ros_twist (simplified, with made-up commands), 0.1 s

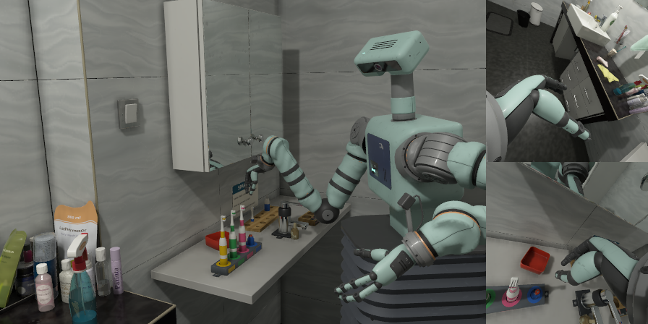R 449 -334 984, 23 11 -97, 43 -90 0, 6, tips 13 26 104, 14 52 106, 5 37 61. L 295 458 1034, 64 -68 -37, -52 -73 45, 81, tips 13 10 103, 18 -89 104, 3 -89 105. Base. Camera 510 1225 1401, -3 -98 -19, -100 3 -3

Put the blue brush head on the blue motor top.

right_twist: {linear: {x: -0.072, y: -0.232, z: -0.047}, angular: {x: 0.10, y: -0.27, z: 0.05}}
right_gripper: {position: 0.010}
right_thumb: {thumb_x: 0.000, thumb_y: 0.000, thumb_z: 0.000}
right_index: {index_x: 0.000, index_y: 0.000, index_z: 0.000}
right_middle: {middle_x: 0.000, middle_y: 0.000, middle_z: 0.000}
left_twist: {linear: {x: 0.000, y: 0.000, z: 0.000}, angular: {x: 0.00, y: 0.00, z: 0.00}}
left_gripper: {position: 0.081}
left_thumb: {thumb_x: 0.000, thumb_y: 0.000, thumb_z: 0.000}
left_index: {index_x: 0.000, index_y: 0.000, index_z: 0.000}
left_middle: {middle_x: 0.000, middle_y: 0.000, middle_z: 0.000}
cmd_vel: {linear: {x: 0.000, y: 0.000}, angular: {z: 0.00}}
